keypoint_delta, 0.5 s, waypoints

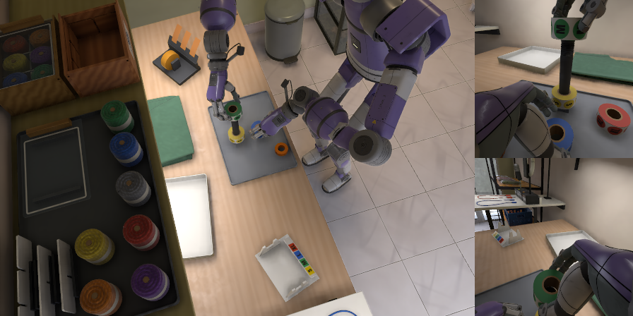R -95 1063 730, 39 89 -24, -50 -1 -87, 54, tips 15 11 124, 24 81 125, 6 80 125, -10 43 55. L -6 1216 759, -41 84 35, 65 0 76, 66, tips 15 -6 125, 24 -87 126, 6 -87 126, -10 -40 66. Base. Camera 1265, -6 89 46, 100 7 0

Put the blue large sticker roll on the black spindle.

R500562500493500486508501512t501514499i499493499m501493498r500499501 L500520500485500481517500518t500493500i500510500m500505500r500500500
